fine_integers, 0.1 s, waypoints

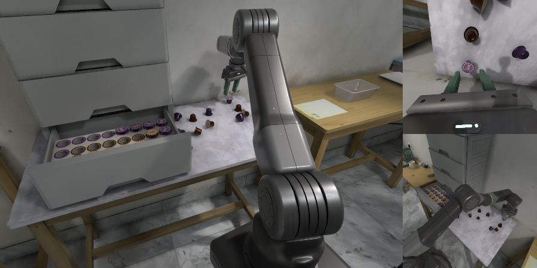R 747 -302 69, 21 4 -98, -18 98 0, 45. Base. Camera -117 287 536, 74 -37 -57, -45 -89 -1
74689,-30185,6897,-2649,29160,243,4541,0,0,0

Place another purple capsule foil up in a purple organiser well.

75132,-30635,6297,-2610,29122,223,4542,-26,-1,0
